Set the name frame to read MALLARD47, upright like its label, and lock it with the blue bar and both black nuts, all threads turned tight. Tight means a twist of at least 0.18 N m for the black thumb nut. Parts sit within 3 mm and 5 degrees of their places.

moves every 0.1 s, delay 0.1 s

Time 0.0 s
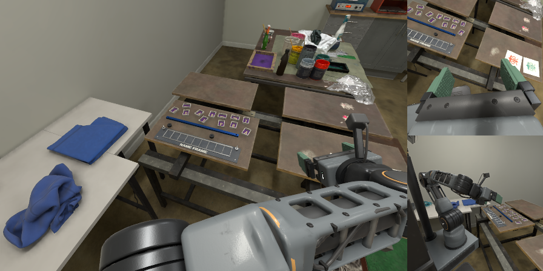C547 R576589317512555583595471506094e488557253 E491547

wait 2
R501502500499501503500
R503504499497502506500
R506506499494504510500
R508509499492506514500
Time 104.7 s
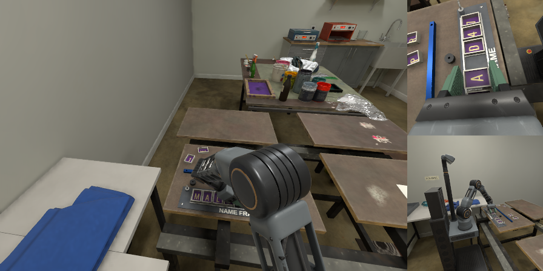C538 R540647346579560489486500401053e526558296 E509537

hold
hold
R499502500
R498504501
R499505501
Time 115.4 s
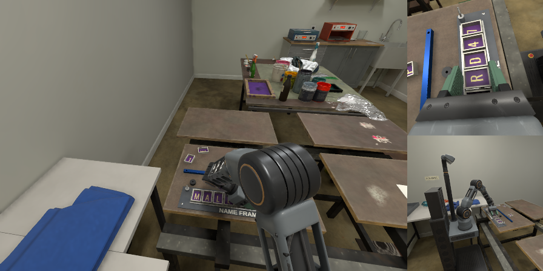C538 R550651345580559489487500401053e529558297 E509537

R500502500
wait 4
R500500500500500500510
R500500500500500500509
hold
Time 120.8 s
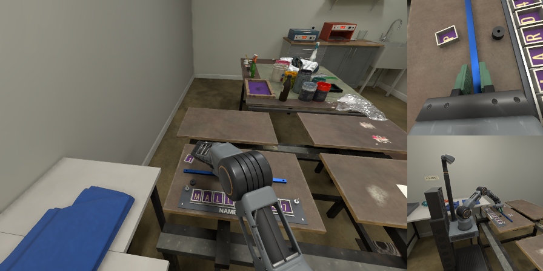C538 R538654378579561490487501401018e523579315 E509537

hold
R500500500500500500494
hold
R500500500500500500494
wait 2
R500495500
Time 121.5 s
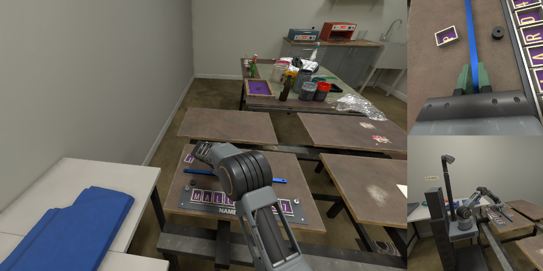C538 R538654378578561490487501401015e523579315 E509537

R500489500
R500482500
R500477499
R501476493
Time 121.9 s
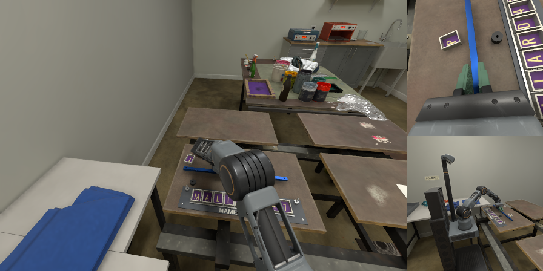C538 R538647378578561490487501401015e524575313 E509537

R501478487
R502484479
R503490473
R504496470
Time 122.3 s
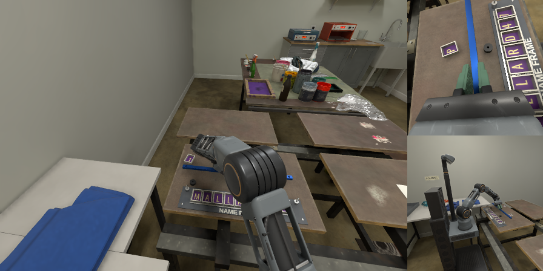C538 R539641370578561490487501401015e525567306 E509537

R504499469
R503502470499501500500
R502504471
R502505477
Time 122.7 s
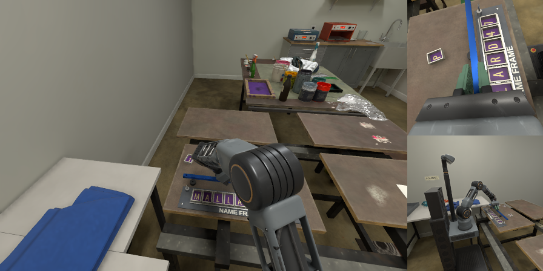C538 R540641357578561489486500401015e527560299 E509537

R502505484
R501503492
hold
hold
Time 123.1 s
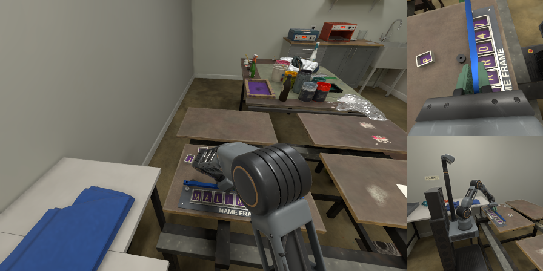C538 R541643352578561489486500401015e527558297 E509537

R500499500
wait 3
R500501499
R500502499500499500500
R500503499
R500503500
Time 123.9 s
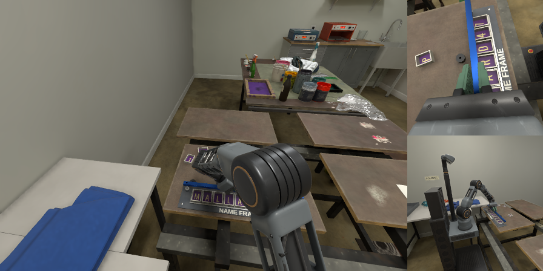C538 R541644352578561490487500401015e527558297 E509537

R500503500
R500503500
R500503500
R500503500
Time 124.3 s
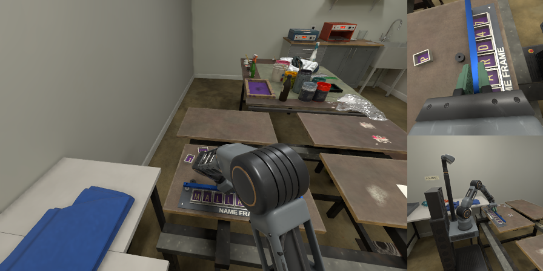C538 R541645352578561490487500401015e527559298 E509537

hold
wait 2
R500501500
R500503500
R500505500
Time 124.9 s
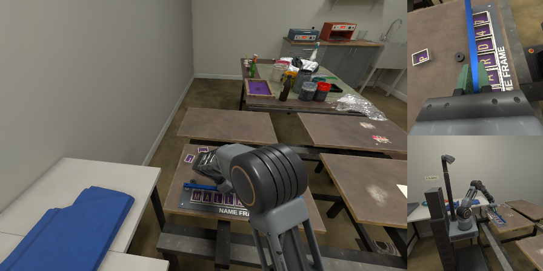C538 R541646352578561490487500401015e526560299 E509537

R500505500
R500505500
R500505499
R500505499
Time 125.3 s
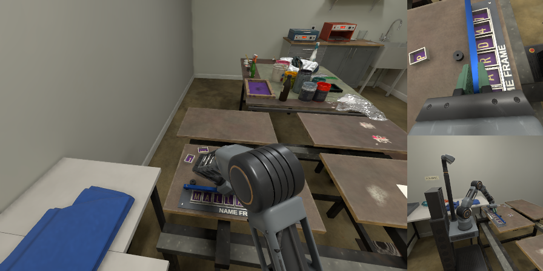C538 R541649352578561490487500401015e526561300 E509537

R500503500
hold
R500501500
hold
hold
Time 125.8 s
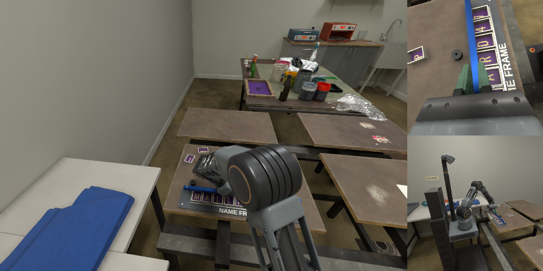C538 R541650352578561490487500401015e526561300 E509537

hold
R500501500500500500511
hold
hold
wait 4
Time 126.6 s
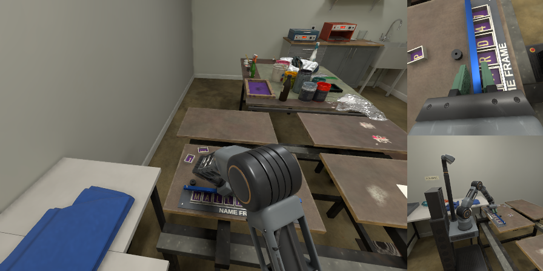C538 R541650352578561490487500401026e526561300 E509537

hold
R500497500
R500494500
R500490500
R500488500500499500514
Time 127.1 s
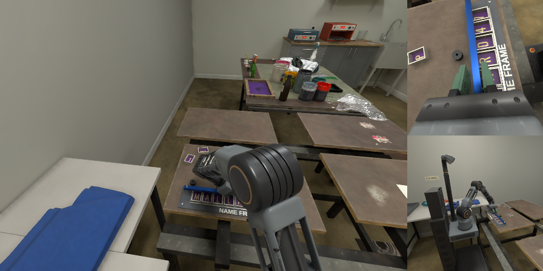C538 R541648352578561490487500401026e526560299 E509537

R502488501500497501500
R503489503500493504500
R505491504500488506500
R506494505500485508500
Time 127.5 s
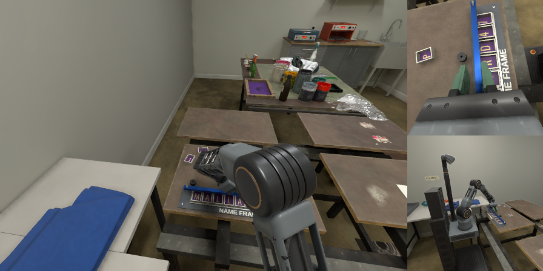C538 R542643353576565498497500400034e529556294 E509537

R507497506500484509500
R507498506499483509500
R506499505499483509500
R506500505498483509500
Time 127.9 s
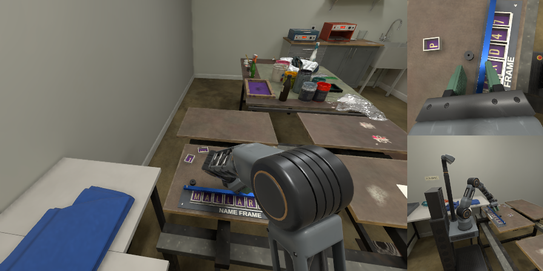C538 R545642355565575515522500402040e534550287 E509537

R506501505498483509500
R505501505497484508500
R505502505496484508500
R505503504496483508500
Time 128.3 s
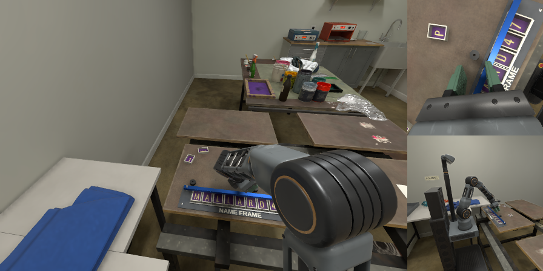C538 R547643357550583525546499411040e539548282 E509537

R506503504496483508500
R506503503495483507500
R506504504494483507500
R506505504494483507500
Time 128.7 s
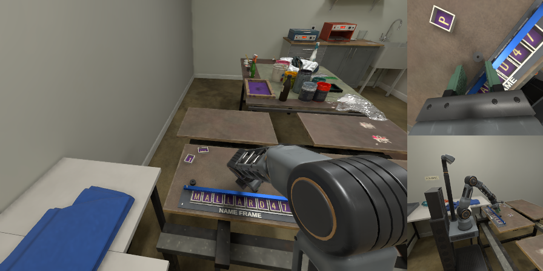C538 R550644359533590529567500426040e542546279 E509537

R505506504494483506500
R505507503493483506500
R506507502493483506500
R506508502492483505500
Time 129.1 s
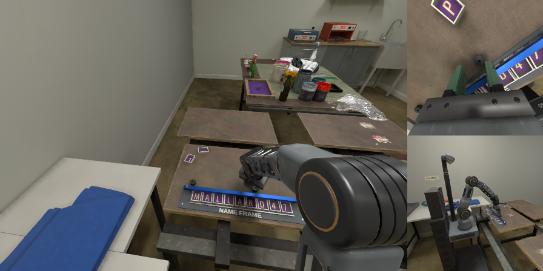C538 R552647360517595526583500444040e545547281 E509537

R506508502492483504500
R506509502492483504500
R505508502494486503500
R503506501495490502500
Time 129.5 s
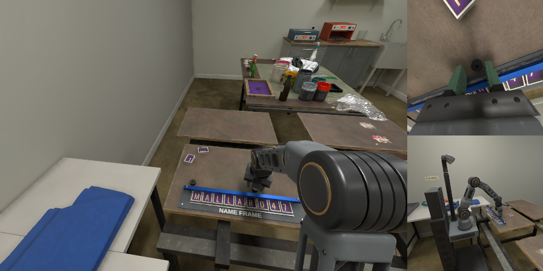C538 R555651361507598519594500465040e548549286 E509537

R502503500
hold
hold
hold
hold
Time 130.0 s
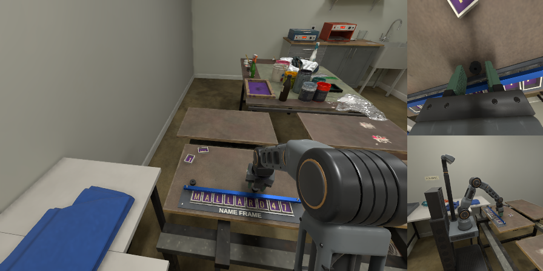C538 R555652361505598516595500469040e548550287 E509537

R500503500
R500507500
R500510500
R500510500
R500508500
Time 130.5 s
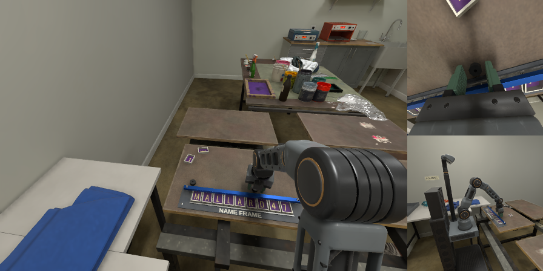C538 R555655361505598516595500469040e548551289 E509537

R500506500
R500504501
hold
hold
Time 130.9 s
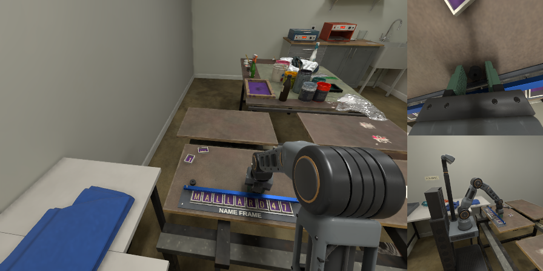C538 R555657361505599516595500469040e548551290 E509537

R500500500500500500495
hold
hold
hold
R500500500500500500495
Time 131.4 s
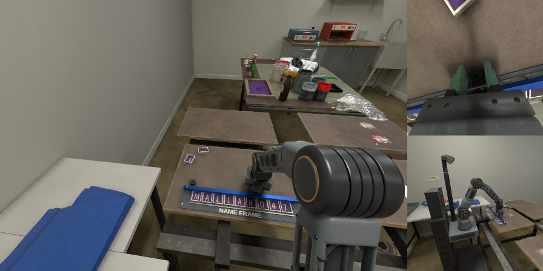C538 R555657361505599516595500469035e548551290 E509537

hold
R500500500500500500495
hold
R500500500500500500495
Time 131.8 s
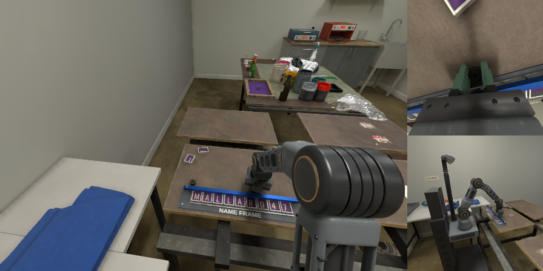C538 R555657361505599516595500469025e548551290 E509537

hold
R500500500500500500495
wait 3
R500495500
R500490500
R500484500
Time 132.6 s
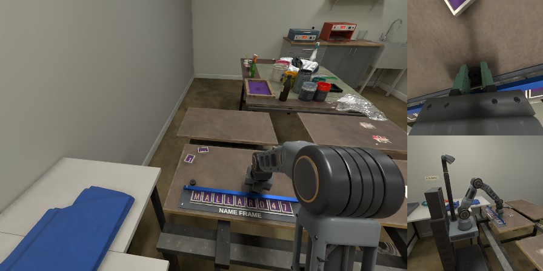C538 R555656361505599516595500469024e548551289 E509537

R501481499
R507479497500503500500
R515479494500507500500
R524483490500512500500
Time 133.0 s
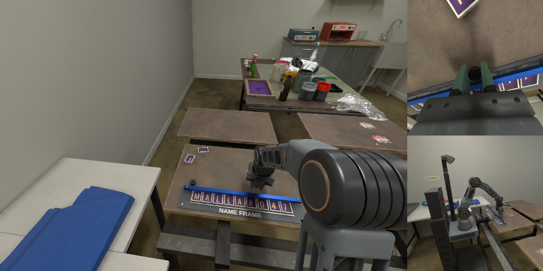C538 R557648360506598517594500466024e549548283 E509537

R531488486500515500500
R534493485500516500500
R534495486500516499500
R534499486499517499500
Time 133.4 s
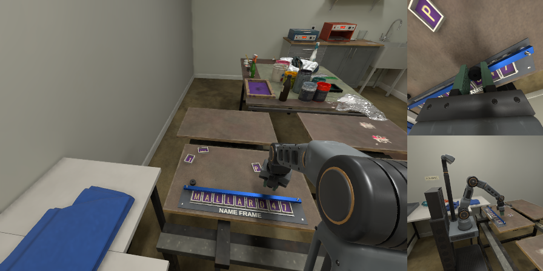C538 R570643355509598515584501446024e552546278 E509537

R534501485499517500500
R533503485500516500500
R532505486500516500500
R526506489500513499500
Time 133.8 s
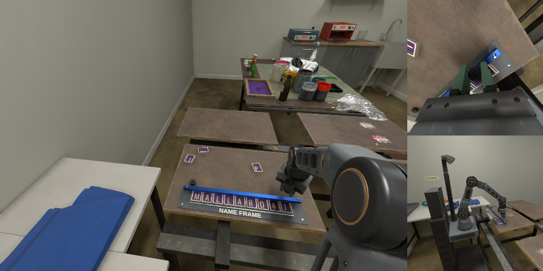C538 R585644348512599512568500427024e555546277 E509537

R519506492500509499500
R510503495500505500500
hold
hold
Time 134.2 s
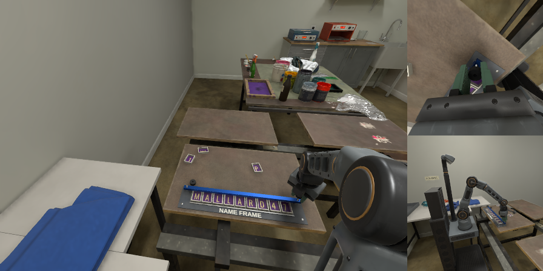C538 R592645345514598511559500419024e557546277 E509537

hold
hold
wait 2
R500502500
R500504500
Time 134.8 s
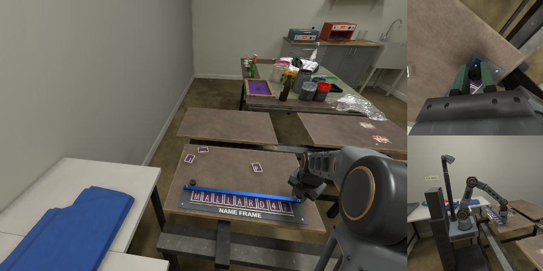C538 R592646345514598511559500420024e557546278 E509537

R501504500
R501503500
hold
hold
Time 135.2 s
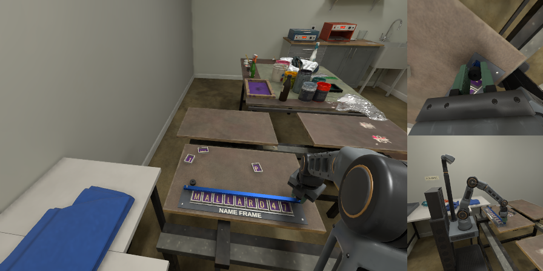C538 R592647345514599510559500420024e557547278 E509537

hold
R500501500
R500502500
R500503500
R500503500
R500504500
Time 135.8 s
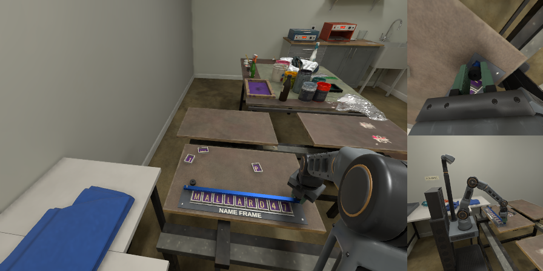C538 R592648345514598511559500420024e558547279 E509537

R500503500
R500501500
hold
hold
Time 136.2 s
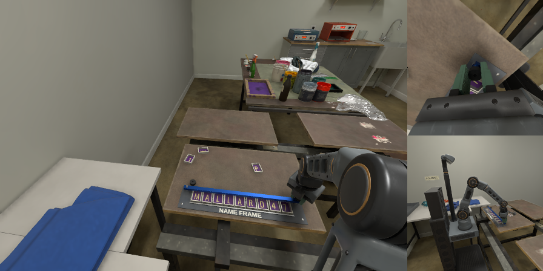C538 R592649345514599510559500420024e558547279 E509537

R500502500
R500503500500500500510
R500502501500500499509
hold
hold
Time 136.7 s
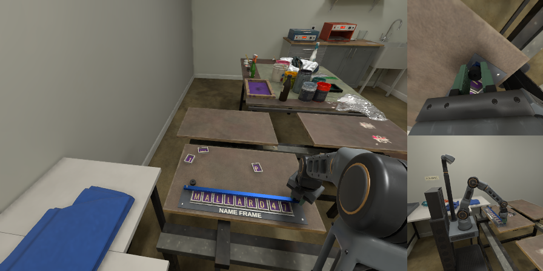C538 R592650345514598510559500419031e558547280 E509537

R500500500500499501500
R500500500498495503500
R499500499496491504500
R499500499494489505500
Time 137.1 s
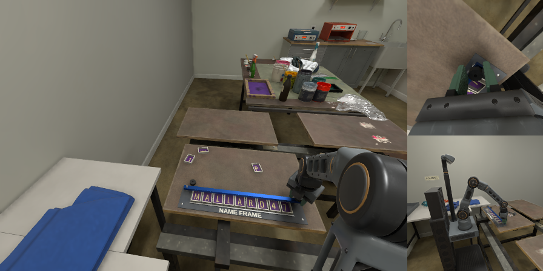C538 R592650345511599509563500423033e559548281 E509537

R499500499494488506500
R499500499495488506500
R499500499495489505500
R499500500497493503500
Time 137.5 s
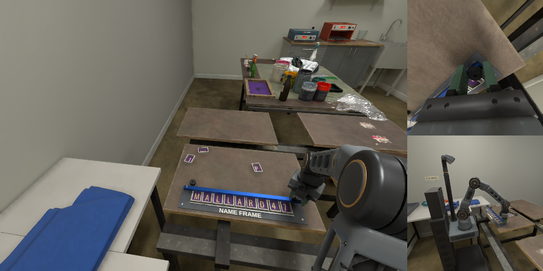C538 R591650345502600502576500435033e561549283 E509537

R500500500
hold
hold
R500500500500500500495
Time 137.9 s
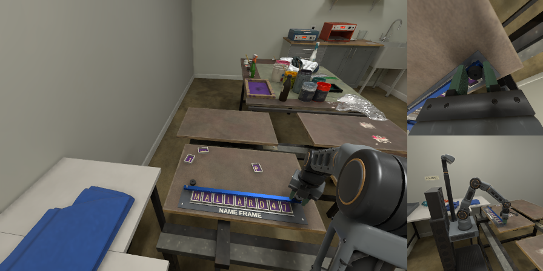C538 R591650345500600500579500438033e561549283 E509537

hold
hold
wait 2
R500500500500500500495
hold
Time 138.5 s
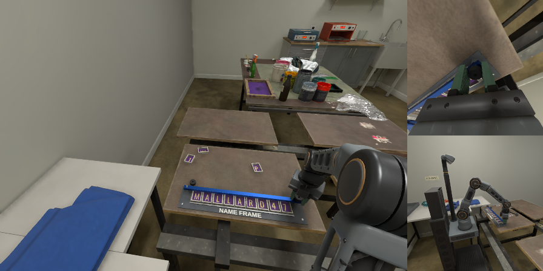C538 R591650345500600500579500438026e561549283 E509537

R500500501500500500495
hold
R500500501500500500495
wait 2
R500501501500500500504
hold
R500502501
R500503501500504500500
R500503501500524500500
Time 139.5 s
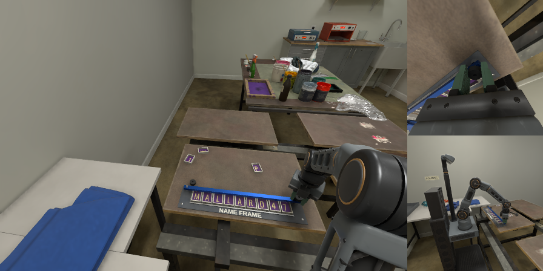C538 R591650345500600500574500433026e561549284 E509537

R500503501500544500500
R500503501500554500500
R500503500500556500500
R500503500500557500500
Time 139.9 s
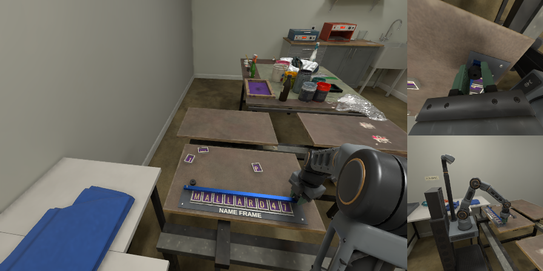C538 R591650345500600500516500401026e561549284 E509537

R500503500500557500500
R500503500500557500500
R500502500500557501500
R500502500500557501500
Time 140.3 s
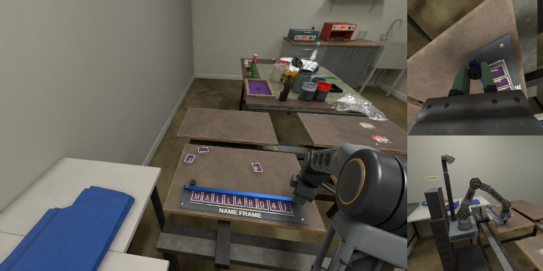C538 R591650345501600500437501422026e561549284 E509537

R500502500500557500500
R500502500500556501500
R499502500500556501500
R499502500500557501500
